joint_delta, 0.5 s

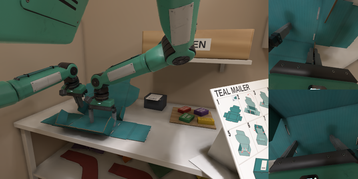R joints 58 20 -97 77 63 -67 82, 557 -70 15, 0 0 -100, 30 95 0, 109. L joints 24 1 -26 79 10 -80 7, 647 63 70, 31 -13 -94, 33 94 -2, 3. Torso joints 819. Base. Camera -163 -215 377, 97 -1 -26, -1 -100 2

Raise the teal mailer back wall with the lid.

R507512497522502503488497 L465511496515503504498502 T498 B500500500
